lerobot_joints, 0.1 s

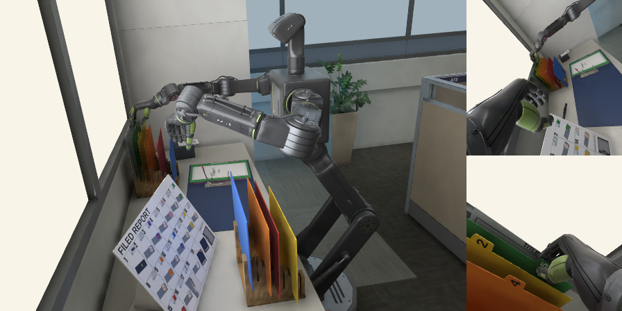R joints 78 47 -73 82 40 -43 45, 704 -270 309, 45 2 -89, 89 6 45, 8, tips 15 34 125, 21 58 126, 4 57 125, -13 59 122, -27 60 109. L joints 96 75 -78 100 130 -70 -45, 440 274 392, 9 -23 -97, -34 91 -25, 29, tips 15 -25 124, 21 -69 125, 4 -69 125, -12 -70 122, -27 -72 109. Torso joints 442. Base. Camera 346 1351 775, -4 -92 -38, -99 8 -7
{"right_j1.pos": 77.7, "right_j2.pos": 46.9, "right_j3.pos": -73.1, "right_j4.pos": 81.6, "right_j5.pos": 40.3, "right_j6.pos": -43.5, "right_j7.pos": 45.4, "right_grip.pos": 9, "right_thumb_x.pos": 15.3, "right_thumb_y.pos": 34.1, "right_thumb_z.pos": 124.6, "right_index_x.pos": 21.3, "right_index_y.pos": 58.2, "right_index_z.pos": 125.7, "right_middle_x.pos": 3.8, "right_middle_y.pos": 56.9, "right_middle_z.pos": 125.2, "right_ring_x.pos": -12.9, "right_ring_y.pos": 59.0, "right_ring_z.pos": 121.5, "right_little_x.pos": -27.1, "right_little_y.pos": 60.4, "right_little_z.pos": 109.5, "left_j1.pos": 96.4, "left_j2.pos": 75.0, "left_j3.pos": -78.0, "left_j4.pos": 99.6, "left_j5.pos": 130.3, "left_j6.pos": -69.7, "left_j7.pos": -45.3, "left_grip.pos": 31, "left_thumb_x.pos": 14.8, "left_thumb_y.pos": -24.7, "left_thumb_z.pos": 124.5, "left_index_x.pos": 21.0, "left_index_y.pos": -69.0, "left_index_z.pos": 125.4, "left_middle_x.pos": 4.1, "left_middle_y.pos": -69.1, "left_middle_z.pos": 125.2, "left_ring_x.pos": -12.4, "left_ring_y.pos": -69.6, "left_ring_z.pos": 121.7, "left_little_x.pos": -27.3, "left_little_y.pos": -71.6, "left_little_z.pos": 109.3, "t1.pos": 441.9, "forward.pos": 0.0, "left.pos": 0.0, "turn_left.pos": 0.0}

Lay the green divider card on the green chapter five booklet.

{"right_j1.pos": 77.5, "right_j2.pos": 46.7, "right_j3.pos": -73.2, "right_j4.pos": 81.1, "right_j5.pos": 40.4, "right_j6.pos": -43.1, "right_j7.pos": 45.1, "right_grip.pos": 1, "right_thumb_x.pos": 15.3, "right_thumb_y.pos": 39.2, "right_thumb_z.pos": 124.5, "right_index_x.pos": 21.3, "right_index_y.pos": 52.3, "right_index_z.pos": 125.7, "right_middle_x.pos": 3.8, "right_middle_y.pos": 52.2, "right_middle_z.pos": 125.2, "right_ring_x.pos": -12.9, "right_ring_y.pos": 54.1, "right_ring_z.pos": 121.5, "right_little_x.pos": -27.1, "right_little_y.pos": 55.1, "right_little_z.pos": 109.5, "left_j1.pos": 96.4, "left_j2.pos": 74.9, "left_j3.pos": -78.0, "left_j4.pos": 99.4, "left_j5.pos": 130.3, "left_j6.pos": -69.7, "left_j7.pos": -45.3, "left_grip.pos": 30, "left_thumb_x.pos": 14.8, "left_thumb_y.pos": -24.8, "left_thumb_z.pos": 124.5, "left_index_x.pos": 20.9, "left_index_y.pos": -68.1, "left_index_z.pos": 125.6, "left_middle_x.pos": 4.1, "left_middle_y.pos": -69.4, "left_middle_z.pos": 125.2, "left_ring_x.pos": -12.4, "left_ring_y.pos": -70.3, "left_ring_z.pos": 121.7, "left_little_x.pos": -27.2, "left_little_y.pos": -71.4, "left_little_z.pos": 109.3, "t1.pos": 441.9, "forward.pos": 0.0, "left.pos": -0.1, "turn_left.pos": 0.0}
